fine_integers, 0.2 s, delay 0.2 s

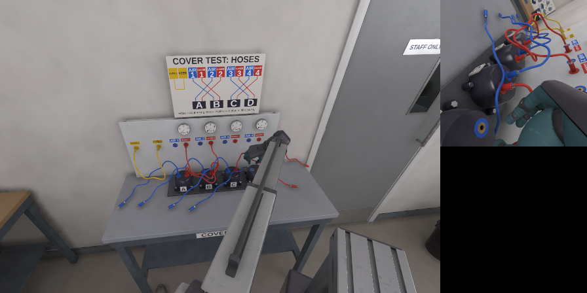R 196 -769 982, 17 -34 -92, 89 46 0, 29, tips 22 27 122, 21 68 123, 4 74 123, -13 74 120, -27 76 107. Base. Head -64 35. Camera -10 89 1696, 35 -74 -58, -90 -43 0
19650,-76859,98165,14576,23851,-2943,2872,2203,2697,12191,2106,6769,12327,393,7370,12250,-1253,7426,11954,-2679,7624,10740,0,0,0,-11230,6149

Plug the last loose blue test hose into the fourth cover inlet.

19021,-76876,98230,14587,23848,-2953,2934,2148,2616,12191,2101,6699,12290,390,7377,12254,-1255,7410,11952,-2756,7592,10767,-1,1,0,-11228,6149
